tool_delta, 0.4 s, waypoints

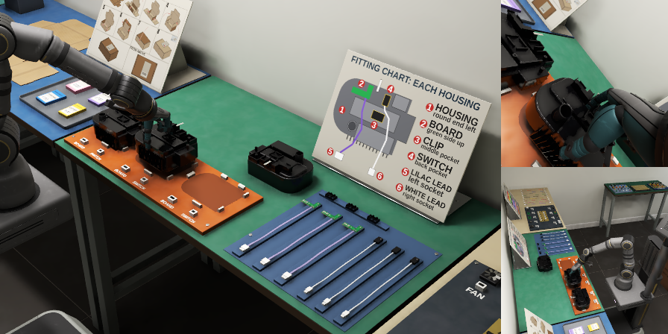R -246 991 1657, 0 100 0, 62 0 79, 50, tips 13 -4 104, 12 80 105, 5 37 53. Base. Camera 1079, -1 55 84, 100 1 0

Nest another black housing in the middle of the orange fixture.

R500496501501500500485t501522501i501477500m500500500 B500500500
